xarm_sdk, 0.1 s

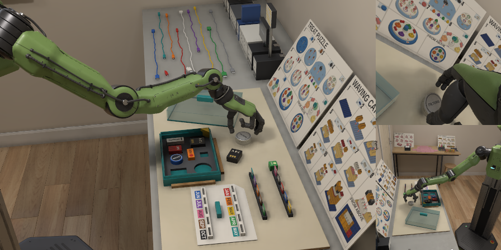R 614 -504 872, 1 -2 -100, 64 -77 2, 62, tips 15 8 125, 24 86 125, 6 86 125, -10 40 66. Base. Camera -433 -1347 1789, 57 60 -55, 70 -71 -5
arm.set_servo_cartesian([614.4, -503.6, 871.7, 178.7, 0.6, 39.4])
arm.set_gripper_position(552)
arm.move_thumb(14.8, 8.3, 124.6)
arm.move_index(23.5, 85.6, 125.4)
arm.move_middle(6.3, 85.9, 125.4)
arm.move_ring(-10.0, 40.5, 66.2)
base.move(0.0, 0.0, 0.0)

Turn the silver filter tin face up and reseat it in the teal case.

arm.set_servo_cartesian([614.4, -501.4, 871.0, 179.2, 1.0, 39.5])
arm.move_thumb(14.9, 8.0, 124.6)
arm.move_index(23.5, 85.1, 125.4)
arm.move_middle(6.4, 85.6, 125.4)
arm.move_ring(-10.0, 40.5, 66.3)
base.move(0.2, 0.0, 0.0)
